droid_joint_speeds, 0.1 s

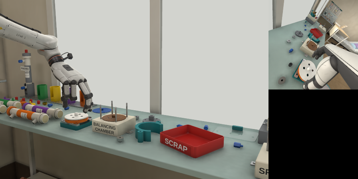R joints 5 5 104 -66 93 78, 528 -178 89, 0 0 -100, -17 -99 0, 114, tips 22 -2 177, 34 133 178, 9 134 178, -14 57 94, -30 56 83. Torso joints 267. Camera -392 -882 375, 89 41 -19, 42 -91 -1

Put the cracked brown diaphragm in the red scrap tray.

[0.01, -0.04, -0.11, -0.05, 0.16, -0.17, 0.16, 0.000, 0.000, 0.000, 0.000, 0.000, 0.000, 0.000, 0.000, 0.000, 0.000, 0.000, 0.000, -0.003, -0.012, 0.010, 0.000]
